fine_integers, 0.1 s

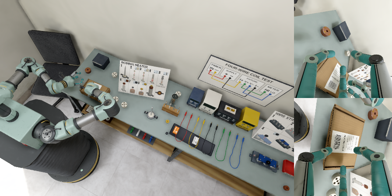R 505 -138 125, 34 31 -89, 92 -29 25, 63, tips 0 -40 146, 34 20 147, -34 20 147. L 537 22 177, 88 -9 -46, 47 4 88, 48, tips 0 32 147, 28 -16 146, -27 -16 146. Base. Camera 7 -792 1442, 43 16 -89, 44 -90 5
50517,-13847,12475,-23847,-18452,-7343,6298,0,-3972,14649,3429,1953,14690,-3379,2003,14675,53710,2242,17655,15466,15138,8349,4750,0,3189,14655,2757,-1578,14632,-2736,-1581,14641,0,0,0

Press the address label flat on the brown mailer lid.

48491,-18436,13729,-23840,-18433,-7301,6397,0,-3996,14646,3501,1951,14681,-3432,2033,14671,53709,2156,17653,15470,15145,8354,4768,0,3198,14653,2762,-1592,14626,-2667,-1553,14625,-12,23,4
